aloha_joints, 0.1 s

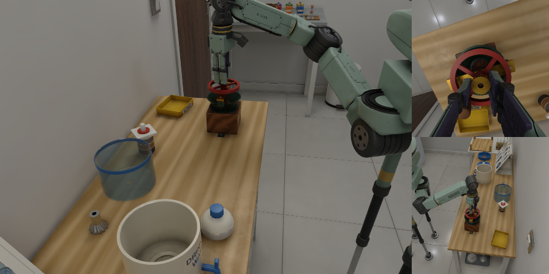R joints 74 113 -68 81 -69 114 -141, 665 -249 198, -1 0 -100, 39 92 0, 28. Torso joints 538. Base. Camera 573 771 623, 13 -83 -55, -99 -13 -5
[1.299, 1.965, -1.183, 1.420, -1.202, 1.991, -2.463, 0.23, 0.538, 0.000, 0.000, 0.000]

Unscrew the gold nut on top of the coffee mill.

[1.292, 1.950, -1.156, 1.421, -1.221, 2.008, -2.844, 0.15, 0.538, 0.000, 0.000, 0.000]
